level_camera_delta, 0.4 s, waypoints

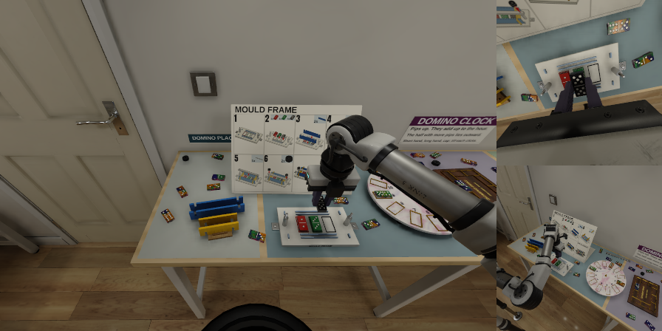R 202 433 343, 2 100 6, 100 -2 -1, 23. Base. Head 6 41. Camera 1386, 0 66 75, 100 0 0

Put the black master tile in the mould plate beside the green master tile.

R538544486500499490477 B500500500
